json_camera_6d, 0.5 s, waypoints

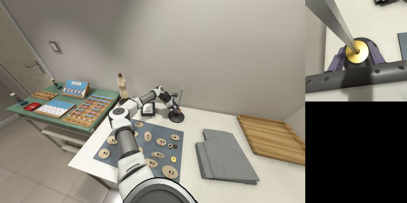R 201 61 813, 70 61 37, -16 64 -75, 55. Base. Head 9 40. Camera 661, 0 -76 -65
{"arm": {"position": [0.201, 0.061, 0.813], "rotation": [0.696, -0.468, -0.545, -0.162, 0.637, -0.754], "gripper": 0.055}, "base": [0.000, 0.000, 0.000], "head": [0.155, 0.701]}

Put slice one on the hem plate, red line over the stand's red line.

{"arm": {"position": [0.196, 0.058, 0.810], "rotation": [0.697, -0.467, -0.544, -0.162, 0.636, -0.754], "gripper": 0.068}, "base": [0.000, 0.000, 0.000], "head": [0.155, 0.701]}
